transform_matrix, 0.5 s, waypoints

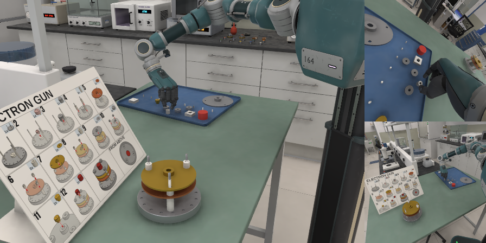R 310 -494 41, 0 -1 -100, -38 93 -1, 12, tips 15 28 124, 15 66 126, 6 43 74, -10 40 66, -22 39 59. Base. Camera 805 635 523, -40 -82 -41, -90 44 -1
matrix: -0.925 -0.379 0.005 0.310 -0.379 0.925 -0.006 -0.494 -0.002 -0.007 -1.000 0.041; gripper: 0.012; thumb: 0.015 0.028 0.124; index: 0.015 0.066 0.126; middle: 0.006 0.043 0.074; ring: -0.010 0.040 0.066; little: -0.022 0.039 0.059
base: 0.000 0.000 0.000

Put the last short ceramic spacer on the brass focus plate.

matrix: -0.925 -0.379 0.004 0.311 -0.379 0.925 -0.006 -0.497 -0.002 -0.007 -1.000 0.022; thumb: 0.015 0.027 0.124; little: -0.021 0.039 0.058
